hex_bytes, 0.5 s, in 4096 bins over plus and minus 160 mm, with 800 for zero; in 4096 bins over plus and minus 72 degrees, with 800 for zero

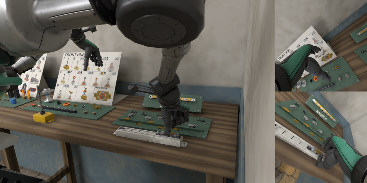R 92 329 637, 0 100 0, 42 0 91, 16, tips 17 25 107, 17 68 108, 6 43 74, -10 40 66, -21 39 60. L -218 147 989, 0 100 0, -43 0 -90, 96, tips 15 12 123, 21 -106 124, 4 -106 125, -13 -107 122, -28 -104 102. Base. Camera 370, -2 28 96, 100 6 0

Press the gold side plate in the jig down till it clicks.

8267FD827800800800EDC7FF81C8018047A7802800800800800800800800800800800800800800800800000800800800800800800800800800800800800800800800800800800
